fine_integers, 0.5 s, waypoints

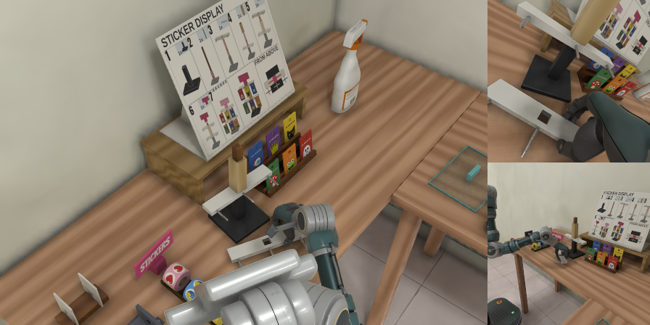R 294 -563 30, 6 1 -100, 78 -62 4, 32, tips 15 23 124, 23 70 125, 7 70 125, -10 40 62, -21 40 57. Base. Camera -68 234 1209, 36 -59 -72, -86 -51 -1
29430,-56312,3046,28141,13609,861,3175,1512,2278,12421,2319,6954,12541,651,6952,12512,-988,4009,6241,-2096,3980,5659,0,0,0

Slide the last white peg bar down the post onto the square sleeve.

31011,-56467,14365,26980,16353,931,1708,1811,5266,11429,2148,5365,12126,578,5429,11976,-983,4053,5819,-2121,4083,5291,2,-15,0
